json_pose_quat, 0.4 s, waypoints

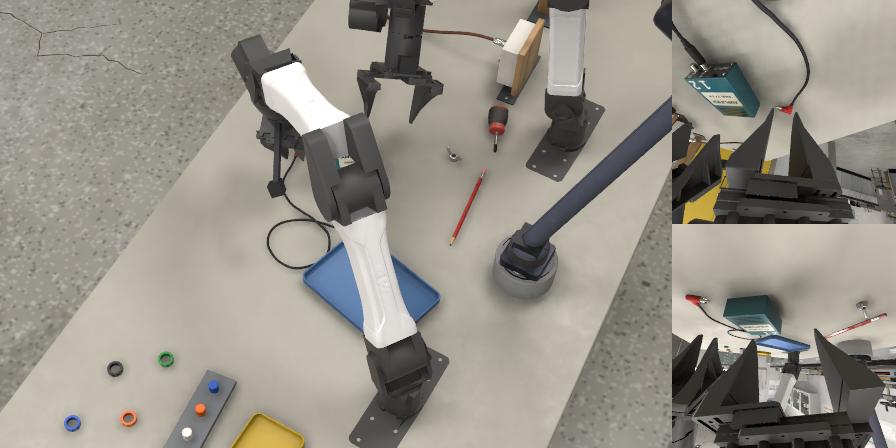R 324 -123 77, -24 59 -77, -80 -57 -19, 75. L 423 26 62, 1 -43 -90, 95 29 -12, 26. Camera -255 997 1524, 30 -49 -82, -85 -52 0
{"right": {"position": [0.324, -0.123, 0.077], "rotation": [0.229, -0.850, 0.403, 0.248], "gripper": 0.075}, "left": {"position": [0.423, 0.026, 0.062], "rotation": [0.134, 0.570, 0.791, -0.174], "gripper": 0.026}}

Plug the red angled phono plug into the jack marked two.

{"right": {"position": [0.322, -0.116, 0.076], "rotation": [0.228, -0.862, 0.379, 0.250]}, "left": {"position": [0.427, 0.019, 0.059], "rotation": [0.127, 0.579, 0.786, -0.173]}}
